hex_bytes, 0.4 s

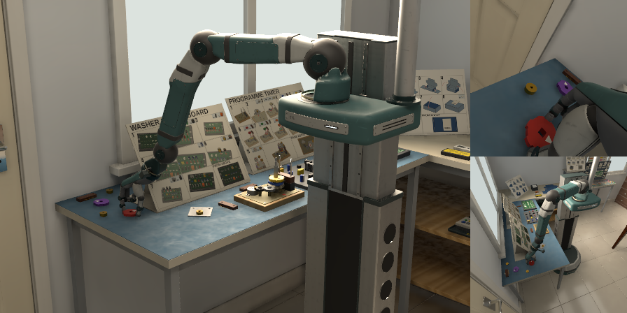R -336 829 2036, -9 99 -13, -82 0 58, 29, tips 15 15 125, 16 75 126, 6 43 70. Base. Camera 1625, 0 31 95, 100 1 0

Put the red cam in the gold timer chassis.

800800800800800800B577FA7D88027FD82A804800800800800800800
